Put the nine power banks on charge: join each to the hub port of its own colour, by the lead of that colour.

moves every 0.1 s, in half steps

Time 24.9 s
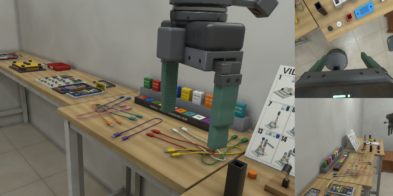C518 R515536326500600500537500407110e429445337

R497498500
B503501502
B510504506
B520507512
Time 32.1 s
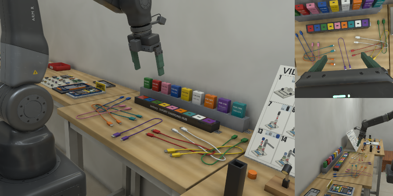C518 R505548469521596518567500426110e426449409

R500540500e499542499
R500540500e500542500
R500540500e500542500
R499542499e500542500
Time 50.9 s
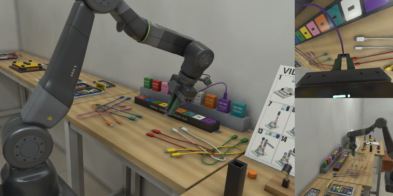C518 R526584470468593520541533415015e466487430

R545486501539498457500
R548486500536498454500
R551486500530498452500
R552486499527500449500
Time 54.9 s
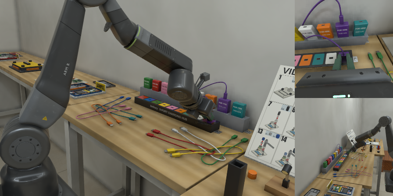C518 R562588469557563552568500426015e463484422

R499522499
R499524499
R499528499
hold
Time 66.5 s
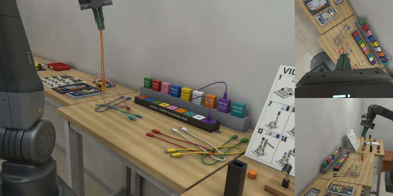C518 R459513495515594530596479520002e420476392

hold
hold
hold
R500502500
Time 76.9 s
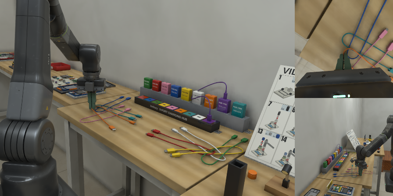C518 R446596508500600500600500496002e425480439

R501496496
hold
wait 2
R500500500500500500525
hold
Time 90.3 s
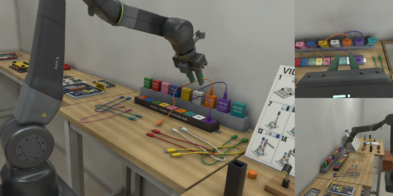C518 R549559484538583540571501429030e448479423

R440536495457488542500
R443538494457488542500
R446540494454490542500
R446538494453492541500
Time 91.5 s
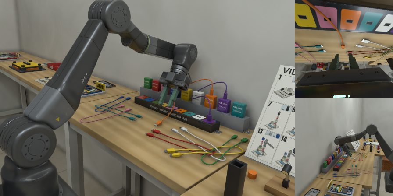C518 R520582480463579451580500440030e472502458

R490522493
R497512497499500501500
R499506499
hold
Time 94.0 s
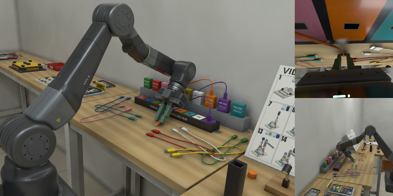C518 R516596475457577452575500434016e474504458

hold
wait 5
R499502499
R499506499
R499508499
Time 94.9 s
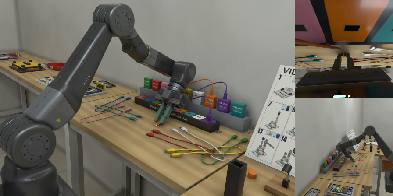C518 R516597475457577452575500434016e475504458

R499508499
R499506499
R499506499500500500500
hold
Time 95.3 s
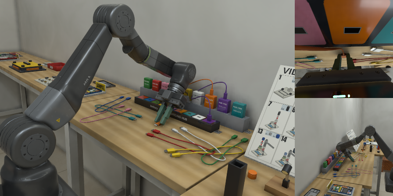C518 R516597475457576452575500434016e475505459

hold
R499504499500500500492
R499502499500500500492
R499500499501500499492
hold
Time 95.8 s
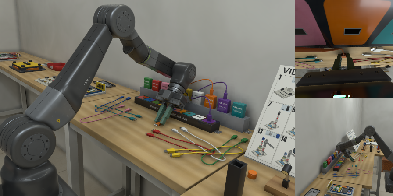C518 R516597475457576452575500434015e475505459

hold
hold
hold
R499494499
R499486499
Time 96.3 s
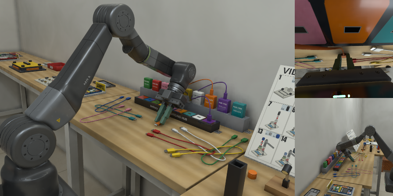C518 R516596475457577452575500434015e475505459

R499474499
R499466499501500499500
R501458501508500491500
R506454505517502481500
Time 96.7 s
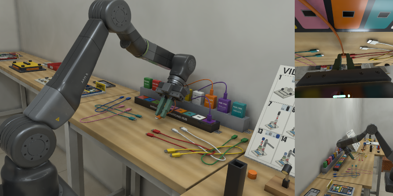C518 R516589475461580455575499434015e472501456

R512460511528502469500
R518470516536502460500
R522478520539502457500
R525484520539502457500
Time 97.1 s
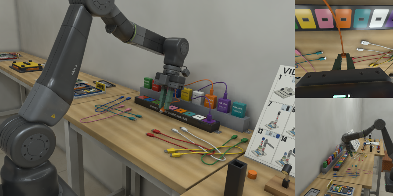C518 R521583479486597479573496432015e461489444

R525486520536504460500
R521484519531504466500
R518482516524502476500
R515482513516500485500
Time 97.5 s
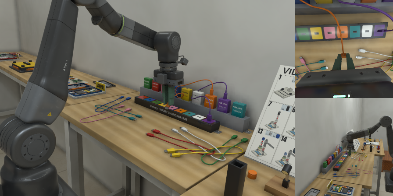C518 R525580483508600500570494429015e452483435

R507488507508500491500
R501494501
hold
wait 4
R500500500
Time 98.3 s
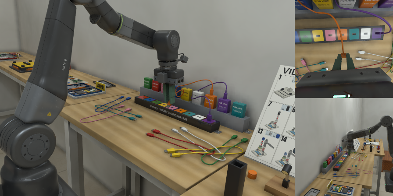C518 R526579484511599502570494429015e451482434

hold
hold
hold
hold
Re497506497
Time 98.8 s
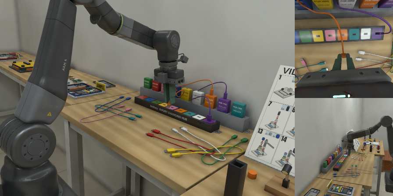C518 R526579484511599502570494429015e451483434

Re497512494
R499496499e495518493
Re494524492
Re492528490
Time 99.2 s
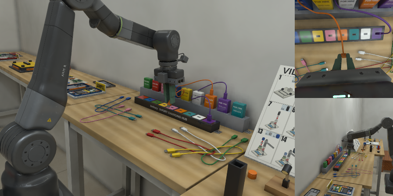C518 R526579484511599502570494429015e450486433

Re492532490
Re492534490
Re492536490
Re492536490
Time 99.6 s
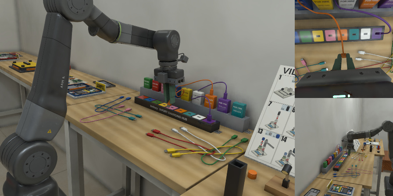C518 R526579484511599502570494429015e448493431

Re494538492
Re495536493
R499500499e494534495
Re496528496
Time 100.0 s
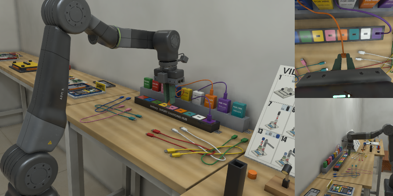C518 R526579484511599502570494429015e446501430

Re497522497
Re499516499
hold
R499500499
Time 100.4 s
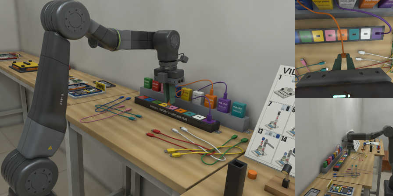C518 R526579484511599502570494429015e446505429

hold
hold
R504498504505500494500
R512496508514502488500
R515494511522502479500
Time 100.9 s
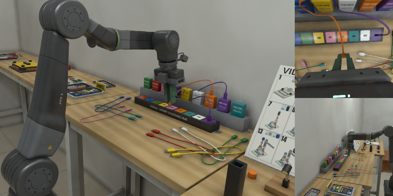C518 R527579485515599506569494428015e445504428

R516494515528500472500
R518492519535500464500
R521492519539500463500
R522494520542500462500
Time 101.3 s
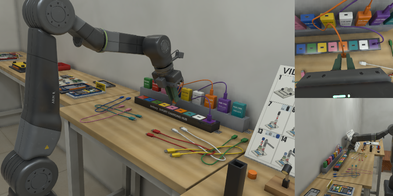C518 R532577489537588529568496427015e437501420

R522496520541500464500
R522502520537500468500
R521510519528500474500
R518520516516500485500
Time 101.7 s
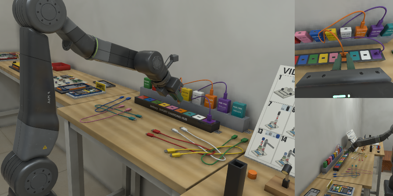C518 R537578493555567550567499426015e434501417

R512526514507500495500
R507520507
R501510501
R499504499
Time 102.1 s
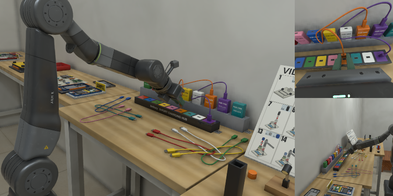C518 R539582495557564552567500426015e437501420

R499502499
hold
R500500500
hold
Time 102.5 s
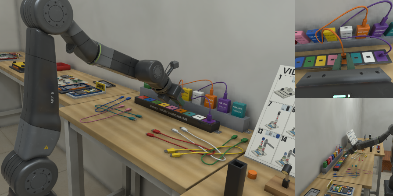C518 R539583495557564552567500426015e437501420

hold
R499506499
R499512499
R499512499
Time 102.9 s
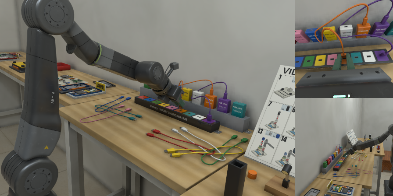C518 R539584495557564552567500426015e438502420

R500510500
R500510500
R499512499
R500514500
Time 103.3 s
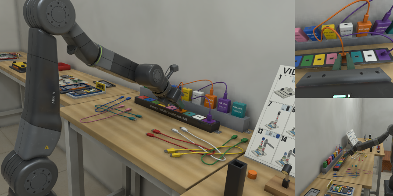C518 R538586495557564552567500426015e439502421

R500516500
R500518500
R500522500
R500522500
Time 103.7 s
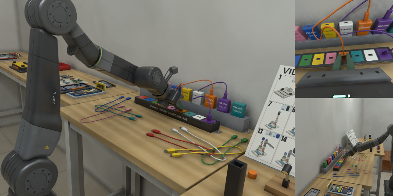C518 R538588495557563552567500426015e439502422

R500524500
R500526500
R500530500
hold
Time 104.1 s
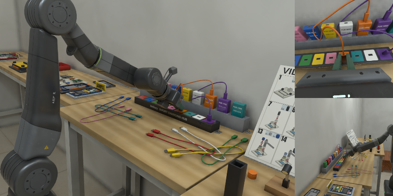C518 R538588495558561553567500426015e440502422

R500528500
R500518500
R500506500
R500504500
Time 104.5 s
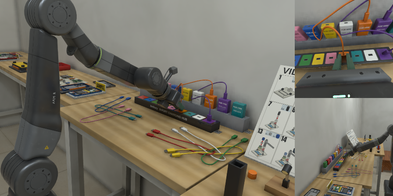C518 R538588495557563552567500426015e439502422

hold
hold
R500500500500500500500
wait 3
R500500500500500500511
hold
hold
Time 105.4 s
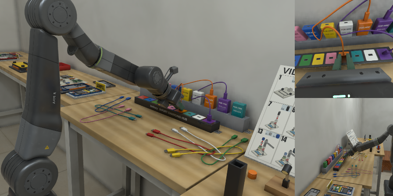C518 R538588495557564552567500426015e439502422

hold
hold
R499498499
R497496497
R491492492
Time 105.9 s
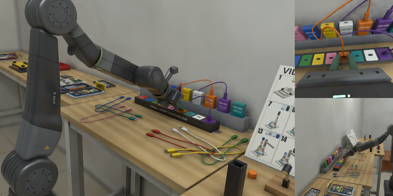C518 R538588495557564552567500426026e439502421

R484486485499500501500
R473474476
R466462469
R460454464
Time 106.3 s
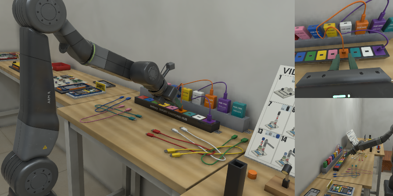C518 R533582490557564552567500426026e433500415

R453454463497496497500
R443464468488486492500
R435476476478474488500
R434488484470464486500
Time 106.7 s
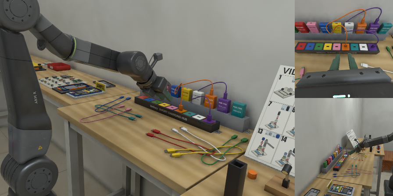C518 R522575483555566552574491434026e421499403

R434496489465458485500
R436502491464454486500
R436504493464454486500
R439504493467454486500
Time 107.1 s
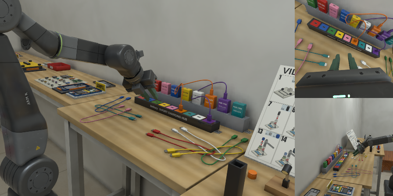C518 R507574481546574550588468466026e415500395

R439506493467452486500
R440506495467450489500
R442506496470450489500
R442508496470450489500
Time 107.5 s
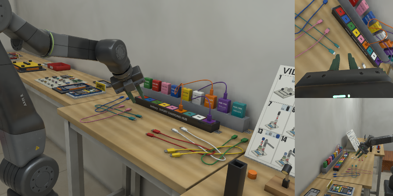C518 R494576480536581546589456509026e412501389

R442508496471448490500
R445508496473448491500
R445508496473448491500
R445508496474446493500
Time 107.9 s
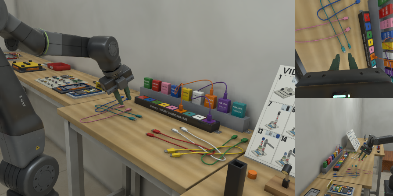C518 R482577479525588540574456551026e412502385

R447510496476446494500
R447510496476446494500
R447510496476446494500
R449510494477444496500
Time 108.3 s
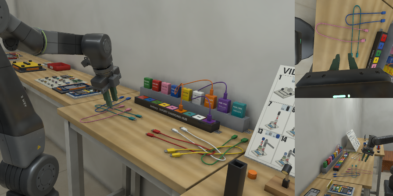C518 R470579478515594531544465583026e414502383

R449512494477444498500
R452512494477446498500
R453512495477446498500
R453514495477446501500
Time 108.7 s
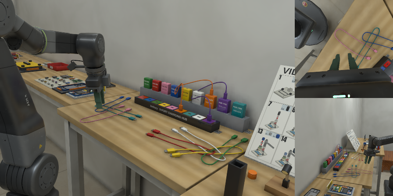C518 R459582476507598519505481598026e417502385

R456516495476448503500
R463516493479454502500
R468516493483462504500
R474522496486476504500
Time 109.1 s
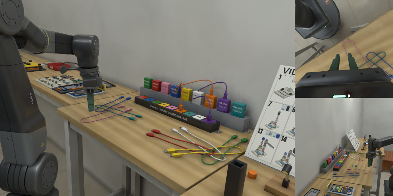C518 R451586475501600505471496595026e420501389

R481522497489488503500
R491516498
R499508499
R500504500500500500500
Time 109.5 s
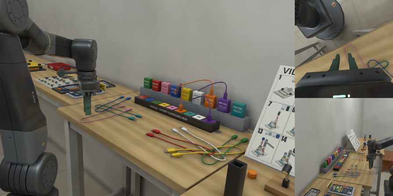C518 R449589475500600500465500594026e421500392

R500504500
hold
hold
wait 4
R501500501
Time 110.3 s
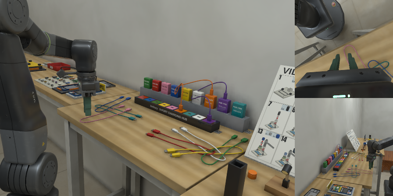C518 R448590475500600500465500594026e421500392

hold
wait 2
R500498500500500500495
hold
hold
